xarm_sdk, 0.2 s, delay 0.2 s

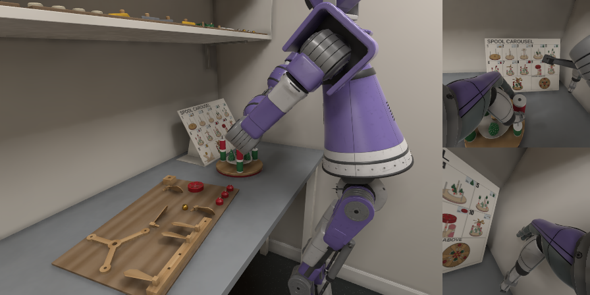R 490 -400 172, 27 -32 -91, 59 -69 42, 96, tips 15 -12 123, 21 106 124, 4 106 125, -13 107 122. L 385 -161 184, 10 -54 -83, -98 -20 1, 14, tips 15 -26 124, 15 -64 125, 7 -45 63, -10 -43 56. Base. Camera -135 899 501, 53 -78 -33, -84 -54 -4
right.set_servo_cartesian([490.0, -399.7, 171.8, 155.2, 0.2, 40.2])
right.set_gripper_position(850)
right.move_thumb(14.9, -12.1, 123.0)
right.move_index(21.1, 105.7, 124.2)
right.move_middle(4.0, 106.3, 125.3)
right.move_ring(-12.5, 106.7, 121.6)
left.set_servo_cartesian([384.7, -160.9, 184.4, 179.4, -33.4, -78.0])
left.set_gripper_position(120)
left.move_thumb(15.3, -25.9, 124.3)
left.move_index(15.1, -63.7, 125.4)
left.move_middle(6.8, -45.2, 62.9)
left.move_ring(-9.9, -42.7, 56.1)
base.move(0.0, 0.0, 0.0)

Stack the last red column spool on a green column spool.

right.set_servo_cartesian([489.9, -399.8, 171.9, 155.2, 0.3, 40.2])
right.move_thumb(14.9, -12.0, 123.1)
right.move_index(21.1, 105.6, 124.2)
right.move_ring(-12.6, 106.7, 121.6)
left.set_servo_cartesian([384.6, -161.0, 175.6, 179.4, -33.4, -78.0])
left.set_gripper_position(0)
left.move_thumb(16.7, -40.0, 121.1)
left.move_index(17.1, -49.6, 121.2)
left.move_middle(6.8, -45.2, 62.8)
left.move_ring(-9.8, -42.7, 56.1)
base.move(-0.1, 0.2, 0.0)
